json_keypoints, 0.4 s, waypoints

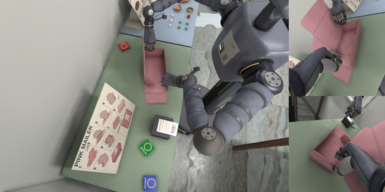R 448 -264 104, 0 0 -100, -7 100 0, 25, tips 15 27 124, 20 67 125, 3 67 125, -13 67 121, -27 69 109. L 372 53 138, 0 -1 -100, -68 73 0, 0, tips 35 -65 102, 21 -42 63, 5 -41 64, -10 -38 59, -22 -37 54. Base. Camera 546 470 973, -3 -38 -92, -100 6 1
{"right": {"points": [448.0, -263.4, 224.2, 450.0, -286.2, 104.3, 446.7, -241.7, 104.1], "thumb": [15.0, 27.4, 123.6], "index": [20.4, 67.4, 125.1], "middle": [3.5, 66.8, 124.8], "ring": [-12.5, 66.9, 121.4], "little": [-27.3, 69.2, 109.2]}, "left": {"points": [372.4, 53.3, 257.6, 365.5, 59.9, 137.5, 379.1, 45.3, 137.6], "thumb": [34.8, -64.8, 102.1], "index": [20.7, -42.1, 63.0], "middle": [5.3, -40.6, 63.7], "ring": [-10.0, -37.5, 58.7], "little": [-21.6, -37.4, 54.2]}, "base": [0.0, 0.0, 0.000]}

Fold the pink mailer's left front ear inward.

{"right": {"points": [446.8, -217.0, 239.2, 448.5, -240.1, 119.3, 445.2, -194.5, 119.2], "thumb": [15.0, 26.3, 124.6], "index": [20.4, 67.2, 125.1], "middle": [3.5, 66.9, 124.8], "ring": [-12.8, 67.9, 121.2], "little": [-27.4, 69.6, 109.2]}, "left": {"points": [372.8, 53.0, 257.4, 365.8, 59.4, 137.4, 379.4, 44.8, 137.4], "thumb": [34.7, -65.1, 101.7], "index": [20.9, -41.8, 63.0], "middle": [5.4, -40.6, 63.6], "ring": [-10.2, -37.6, 58.7], "little": [-21.3, -37.3, 54.2]}}
